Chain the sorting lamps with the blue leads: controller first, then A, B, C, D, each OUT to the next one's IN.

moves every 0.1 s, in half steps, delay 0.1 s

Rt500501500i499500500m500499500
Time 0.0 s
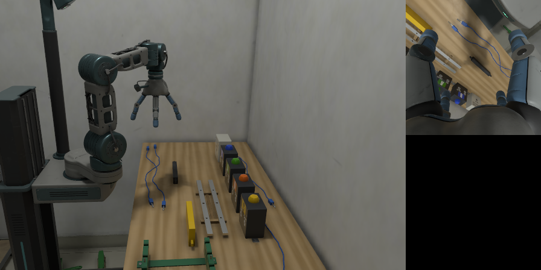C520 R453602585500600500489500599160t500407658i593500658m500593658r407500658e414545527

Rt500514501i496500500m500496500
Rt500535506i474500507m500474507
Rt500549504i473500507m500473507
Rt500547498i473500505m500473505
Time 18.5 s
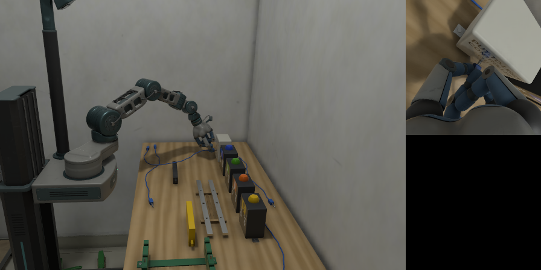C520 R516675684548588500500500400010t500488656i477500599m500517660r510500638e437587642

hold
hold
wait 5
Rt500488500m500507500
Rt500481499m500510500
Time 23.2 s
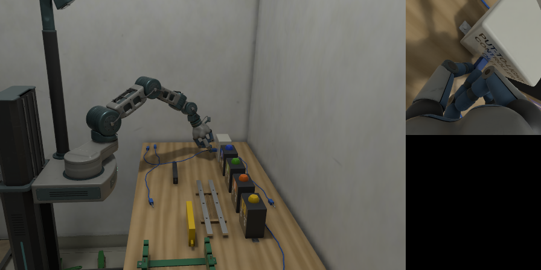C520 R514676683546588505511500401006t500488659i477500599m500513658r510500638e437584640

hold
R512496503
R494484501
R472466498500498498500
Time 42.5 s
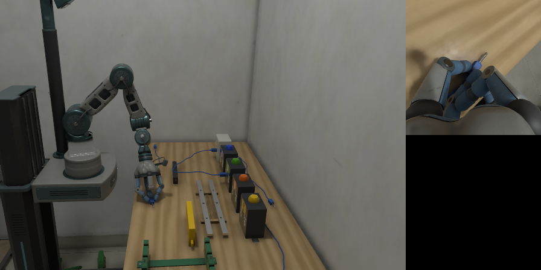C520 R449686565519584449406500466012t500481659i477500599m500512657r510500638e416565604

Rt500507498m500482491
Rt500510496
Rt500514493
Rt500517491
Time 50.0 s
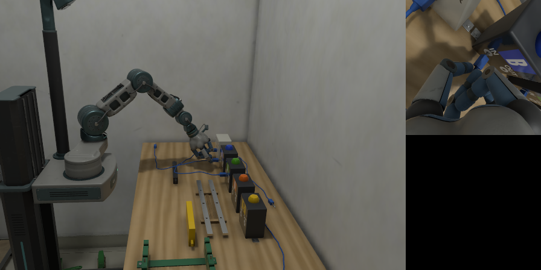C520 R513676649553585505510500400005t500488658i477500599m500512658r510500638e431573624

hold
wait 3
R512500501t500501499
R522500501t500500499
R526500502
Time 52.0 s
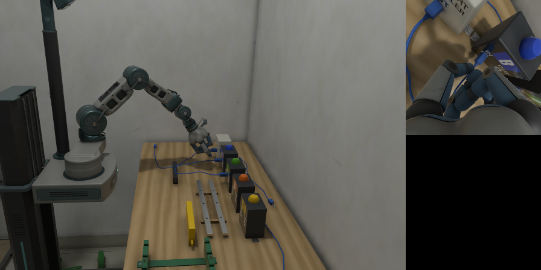C520 R508665652553584510519500402002t500489657i477500599m500510657r510500638e423566621

R408476566500450500500
R402492575500442500500
R402494575500442500500
R404496573500442502500
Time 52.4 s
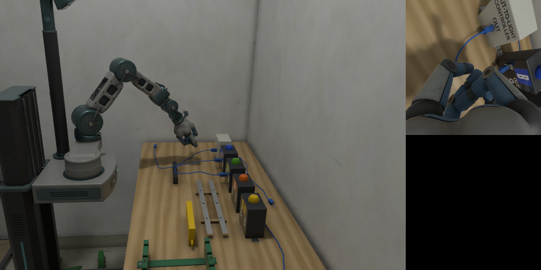C520 R487661668545584530556500417004t500488657i477500599m500511657r510500638e411559619

R406498576500442502500
R406502576500442500500
R406504574502444500500
R411512571502446500500
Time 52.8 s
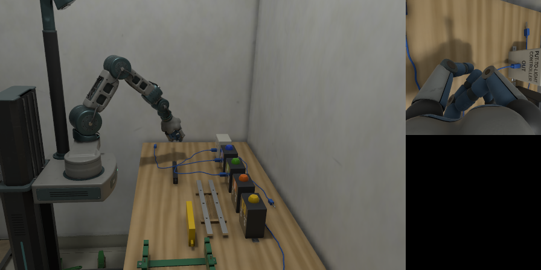C520 R465661684529584546585499448004t500488657i477500599m500511657r510500638e407558620

R420522564502450502500e502520521
R427532560502454502500
R433536555500458500500
R440540550500462500500
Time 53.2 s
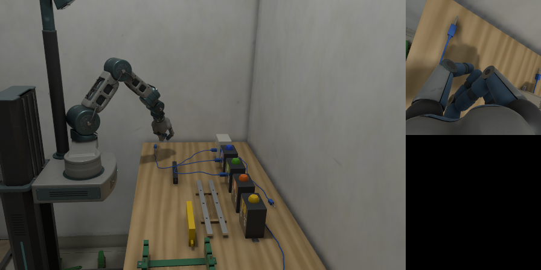C520 R447669699509584553599500484004t500488657i477500599m500511657r510500638e408562626

R443540547502466500500
R450534542502468500500
R458528534502474500500
R475516519502486500500
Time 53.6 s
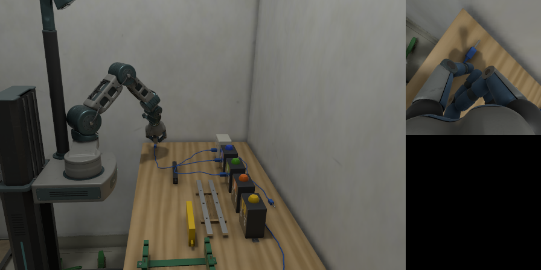C520 R437676707498584554600500504004t500488657i477500599m500511657r510500638e410568633

R492504507500494500500
hold
hold
Rt500489501m500511500
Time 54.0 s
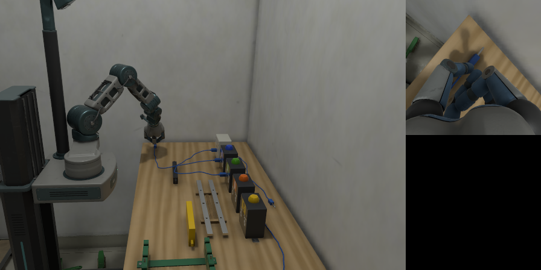C520 R436676708496584554600500507004t500488657i477500599m500511657r510500638e411569633

Rt500488501
Rt500490500m500511500
R500500500
hold
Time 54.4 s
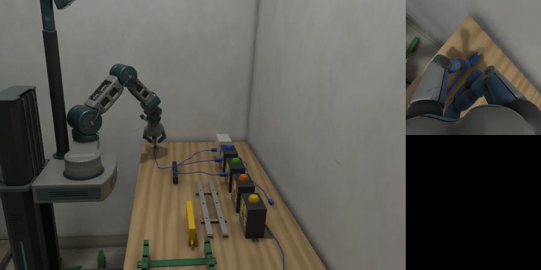C520 R436676708496584554600500507028t500476657i477500599m500523657r510500638e411569633

hold
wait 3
R500512510
R497524522
R498530526500502500500
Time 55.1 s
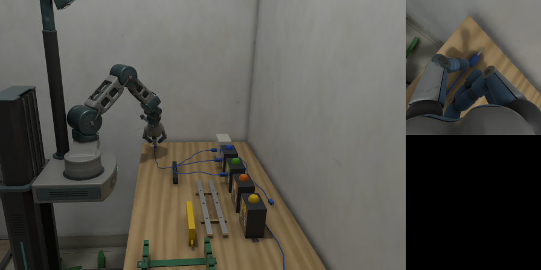C520 R435679710496584554600500507029t500476657i477500599m500524657r510500638e411571636

R500530520
R499528512
R498526508
R499516504
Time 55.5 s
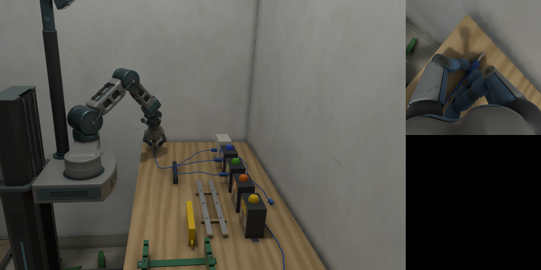C520 R435684713497584554600500506029t500476657i477500599m500524657r510500638e413576639

hold
hold
hold
Rt500508500m500490500
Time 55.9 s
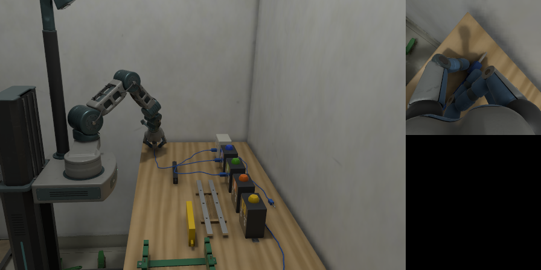C520 R435686714497584554600500506029t500476657i477500599m500524657r510500638e413577640

Rm500486497
Rm500485496
Rm500485495
Rt500504499m500483493
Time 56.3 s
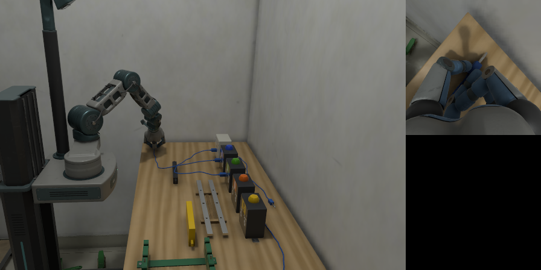C520 R435686714497584554600500506012t500481658i477500599m500512656r510500638e413577640

Rt500507498m500483492
Rt500510497m500483492
Rt500514495
Rt500517492m500484491
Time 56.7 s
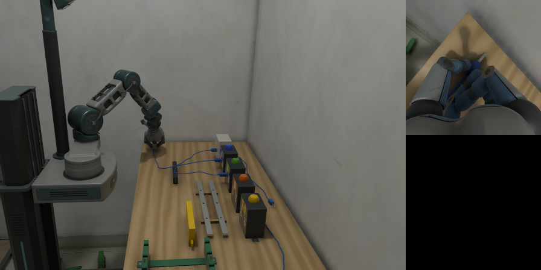C520 R435686714497584554600500506010t500481660i477500599m500510657r510500638e413576640

Rt500520490
hold
hold
R501472496
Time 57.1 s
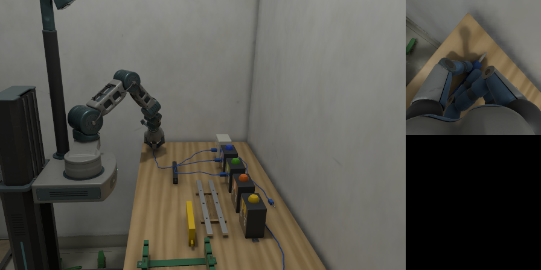C520 R435685713497584554600500506010t500484658i477500599m500513658r510500638e413577640

R503442488500502500500
R512420464500508500500
R522416435500518500500
R531420415500526500500e461436428
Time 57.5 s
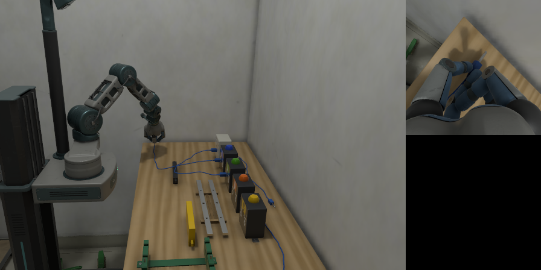C520 R438671706501584555600500499010t500485658i477500599m500514659r510500638e408565631

R536430403500530502500e459444425
R538436400500532502500e459450427
R542438401500534500500
R547440400498534500500
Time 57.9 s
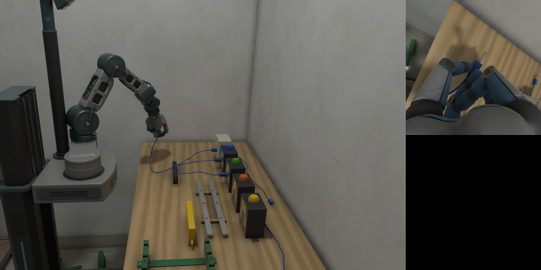C520 R446656685513583554597500476010t500485658i477500599m500514659r510500638e399554615

R554446401498536502500
R573464410498538502500
R590482417498538500500
R596494419500538500500
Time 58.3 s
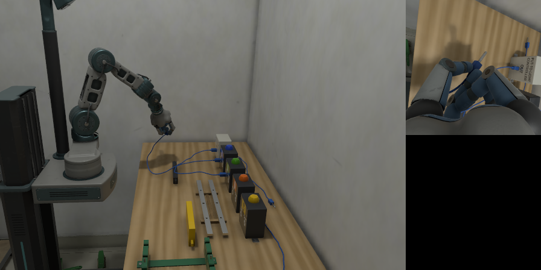C520 R462648666527584547587500450010t500485658i477500599m500514659r510500638e396549606

R596498417500534500500
R589500411498532500500
R584500408498530500500
R578500405500528500500
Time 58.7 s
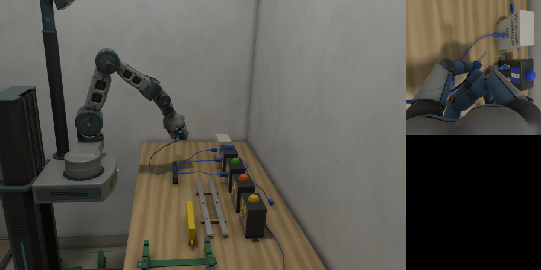C520 R482647647537584539572500431010t500485658i477500599m500514659r510500638e403549603

R577500402500528500500
R573500399500528500500
R568500396500528498500e531512478
R562500393498528498500e528512475
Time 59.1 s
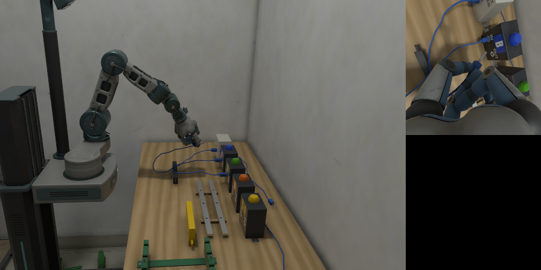C520 R498648624545584531556501417010t500485658i477500599m500514659r510500638e412551598

R555500391498530500500
R551510388500532500500
R540524392500532500500
R519556414500534500500
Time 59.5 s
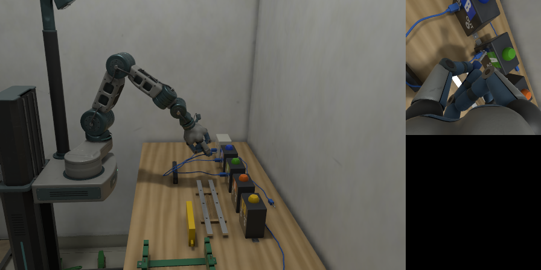C520 R509650600550584520536501407010t500485658i477500599m500514659r510500638e419552592

R502590443498536500500
R501600469498532500500
R505592489500524500500
R518568500
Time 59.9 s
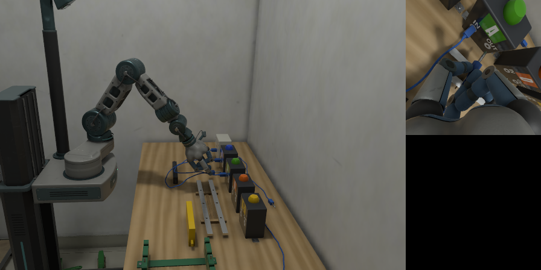C520 R511670591553584508513501401010t500485658i477500599m500514659r510500638e431559591

R529544506498504498500
R521522505
R507506504500500500500
hold
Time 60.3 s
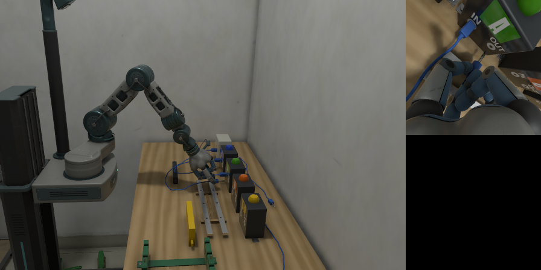C520 R515676592554584506511500401010t500485658i477500599m500514659r510500638e437563591

hold
R509498504500506500500
R519496506500512502500
R523498505500510502500
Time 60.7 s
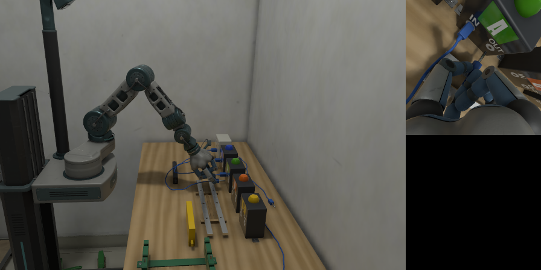C520 R517675593553584504507500400010t500485658i477500599m500514659r510500638e438563593

R522498503
R518498500
R518500502
R516500501
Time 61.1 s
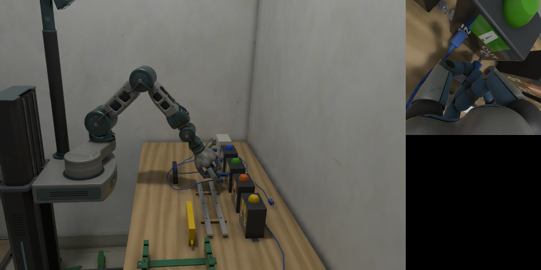C520 R521675593553585503505500400010t500485658i477500599m500514659r510500638e440565593

R516500501
R520498502
R522498501
R512500501
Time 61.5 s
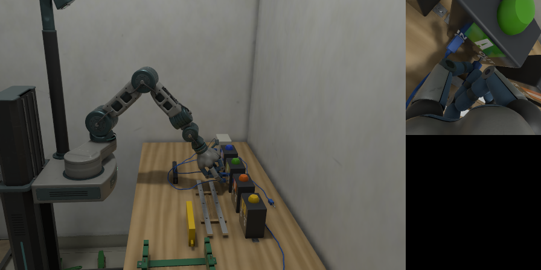C520 R524675593552585503505500400010t500486658i477500599m500514659r510500638e442566593

hold
hold
Rt500489500m500500498
Rt500482498m500511499
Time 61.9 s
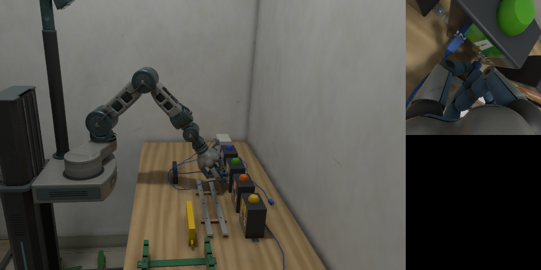C520 R524675593553585503505500400015t500481657i477500599m500515658r510500638e442566593

Rt500485495
Rt500490499m500511500
R500500500t500501502m500505500
Rt500505503m500501500
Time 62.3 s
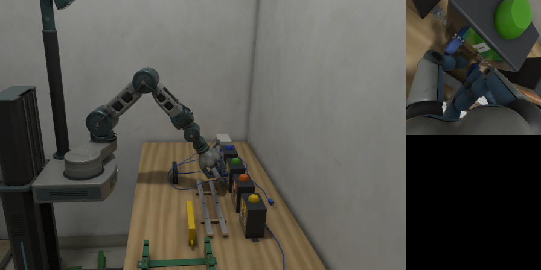C520 R525675594553585503505500400037t500470656i477500599m500526658r510500638e443566593

Rt500507502m500498500
hold
hold
hold
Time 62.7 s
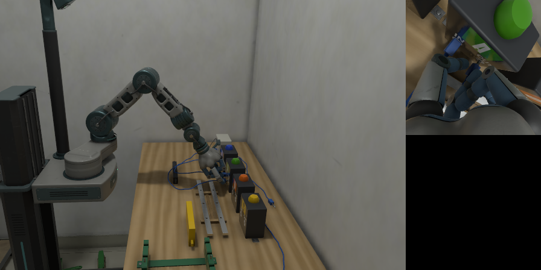C520 R525675594553585503505500400030t500476658i477500599m500524658r510500638e443566593

hold
R488502499500498500500e488500499
R476504497500494500500
R472504498500494500500
R476504497500494500500
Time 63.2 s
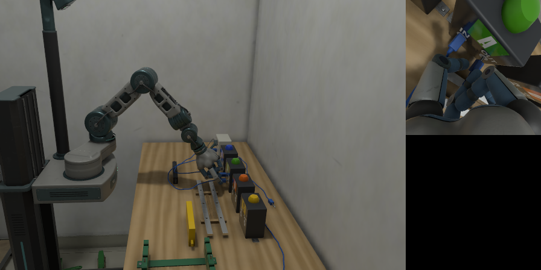C520 R521676593553585505508500400029t500476658i477500599m500524658r510500638e440565593

R484502499
R494500501
hold
hold
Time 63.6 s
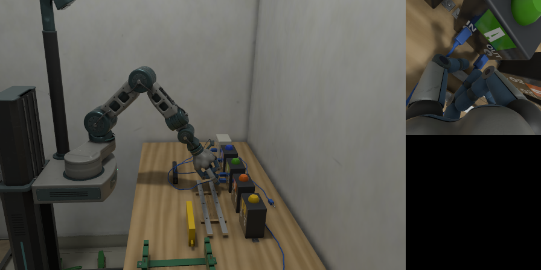C520 R519676593553585506510500401029t500476658i477500599m500524658r510500638e439565592

Rt500510500m500490500
Rt500513500m500489500
Rm500489500
hold
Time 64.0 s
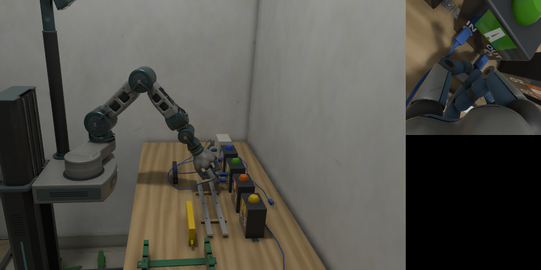C520 R519676593553585506510500401009t500487658i477500599m500515658r510500638e439565592

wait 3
Rm500499499
Rm500499498
Rm500498498
hold
hold
R510500500t500500499m500499500
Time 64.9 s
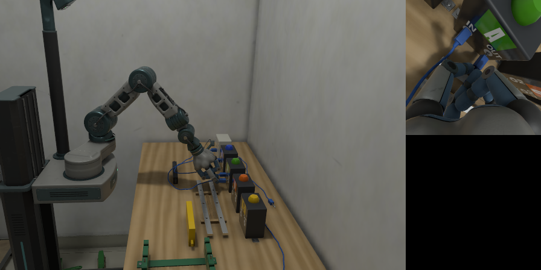C520 R519676593553585506510500401004t500488658i477500599m500511657r510500638e439565592

R520500500m500499501
R526500502
R528496502m500499502
R532494503t500501500m500500501
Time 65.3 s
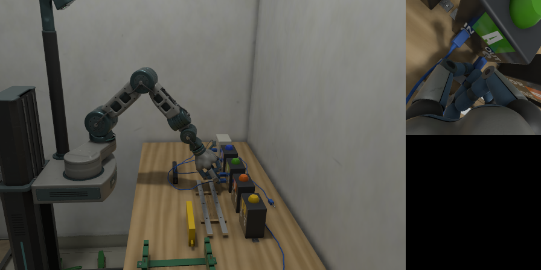C520 R521676593552586505510500400004t500488657i477500599m500511658r510500638e441566592

R534496503t500502501m500501502
R521498505t500503501m500501500
R518496504t500503501m500502500
hold
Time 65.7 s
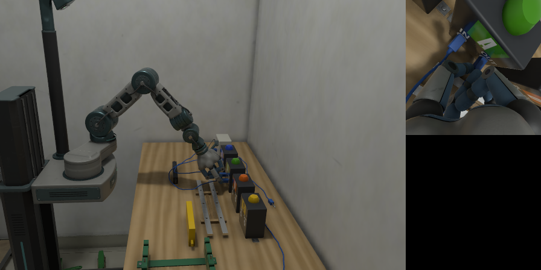C520 R523676594552585505510500400004t500490658i477500599m500513658r510500638e442566592

hold
R497482497
R475462494
R464426488500508500500t500498498m500496498
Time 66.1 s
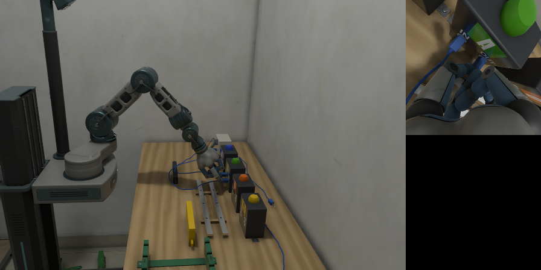C520 R520670593553585505509500400004t500491659i477500599m500514658r510500638e438563592

R465396482500520502500m500497499
R474388470499538506500t500498499m500498499
R482392459500552510500
R488406454502558511500
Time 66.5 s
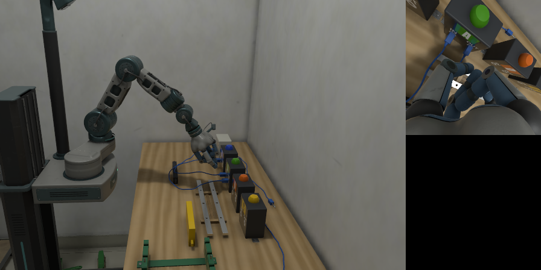C520 R515647585549587490480500402004t500488657i477500599m500511657r510500638e423553596

R488426450504558511500
R488454450504558511500m500501500
R488480450504560509500
R488494452504560509500
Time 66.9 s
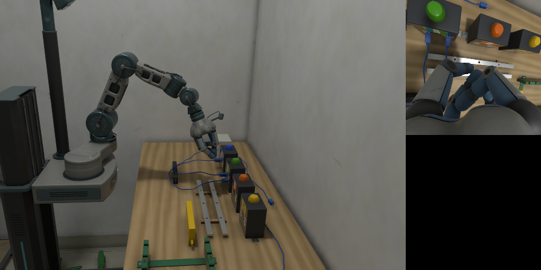C520 R512639576537590477445501417004t500488657i477500599m500511657r510500638e423552597

R488498450505558507500
R490496451505558507500
R489494448507558508500e539518492
R490492451507556506500
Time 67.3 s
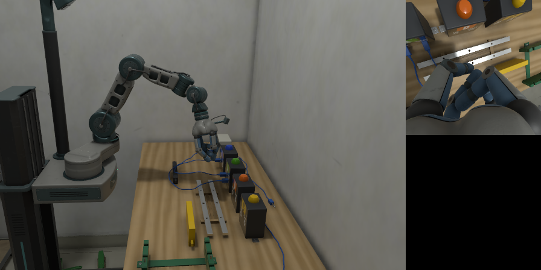C520 R509638564517593468412500453005t500488657i477500599m500512657r510500638e431555595

R488490452507554504500
R491492459506546501500
R494494470506534501500
R495496485503518503500
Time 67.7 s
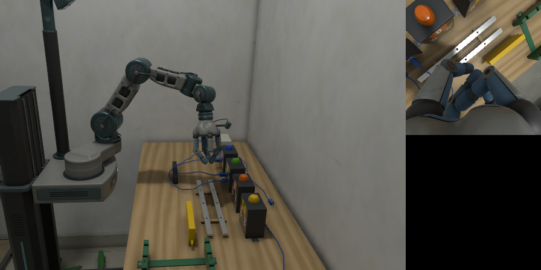C520 R507636556507595469402501480005t500488657i477500599m500512657r510500638e437556592

hold
hold
hold
B500500496
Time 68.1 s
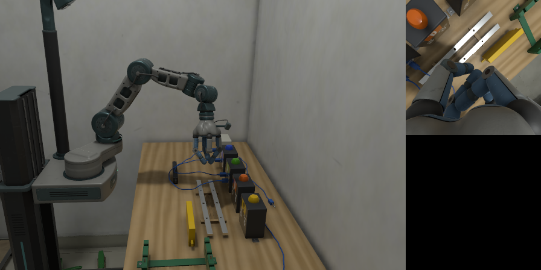C520 R507636556505595469402500482005t500488657i477500599m500512657r510500638e438557591

B500500483
B500500465
R501500496 B500500449
R501500494 B500500440
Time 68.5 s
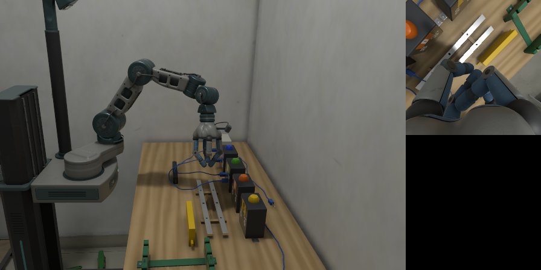C520 R506636539502595469400500494005t500488657i477500599m500512657r510500638e441557585

B500500436
B500500438
B500500446
B500500458
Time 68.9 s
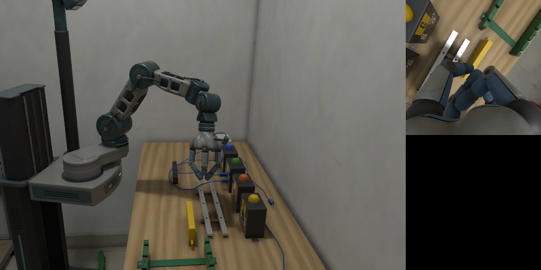C520 R501636516496595469401500511005t500488657i477500599m500512657r510500638e445557570

R500500502 B500500474
B501500490
R501500504 B510500500
R502500502498500500500 B524500502
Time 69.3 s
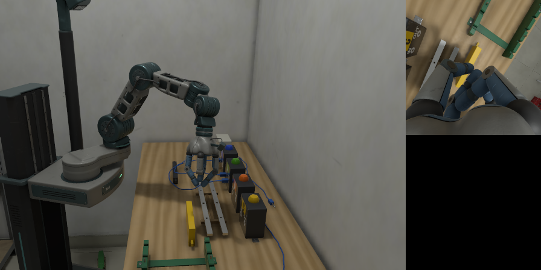C520 R500636510495595469401500515005t500488657i477500599m500512657r510500638e448557566

B538500501
B548500501
B554500501
B554500500
